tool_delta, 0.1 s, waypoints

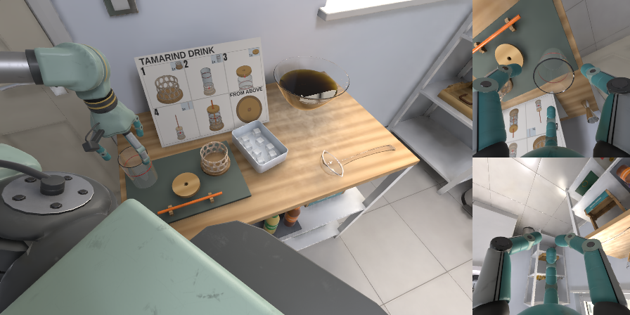R 528 434 76, 27 91 32, -36 -21 91, 22, tips 0 -26 145, 13 8 143, -13 8 143. L -282 468 389, 1 100 0, -93 1 -38, 104, tips 0 60 147, 52 -30 147, -52 -30 147. Base. Head 35 52. Camera 633, 0 79 61, 100 0 0

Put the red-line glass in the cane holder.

R500500500499500500512t500500502i508504504m492504504 L500501503500500500499t500500500i500500499m500500499 B500500500 E497497
